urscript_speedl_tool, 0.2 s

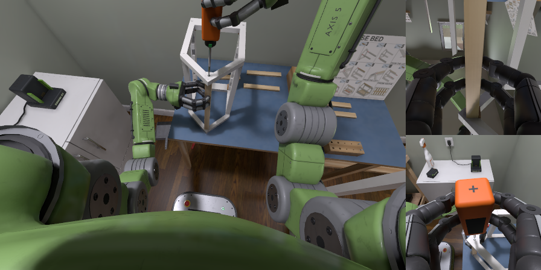R 22 181 388, -88 46 14, 15 -2 99, 35, tips 19 -25 145, 18 25 145, -18 27 145, -18 -24 145. L 16 480 392, 99 1 -12, 12 0 99, 15, tips 19 15 145, 18 -16 146, -18 -16 145, -18 15 145. Base. Camera 734, 0 90 44, 100 0 0

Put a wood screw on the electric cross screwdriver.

speedl(in_tool([0.000, 0.000, 0.000, 0.00, 0.00, 0.00]), a=5) # right
rq_move(215) # right
set_thumb([0.000, 0.000, 0.000]) # right
set_index([0.000, 0.000, 0.000]) # right
set_middle([0.000, 0.000, 0.000]) # right
set_ring([0.000, 0.000, 0.000]) # right
speedl(in_tool([0.000, 0.000, 0.000, 0.00, 0.00, 0.00]), a=5) # left
rq_move(255) # left
set_thumb([0.000, 0.000, 0.000]) # left
set_index([0.000, 0.000, 0.000]) # left
set_middle([0.000, 0.000, 0.000]) # left
set_ring([0.000, 0.000, 0.000]) # left
set_base([0.000, 0.000, 0.00])
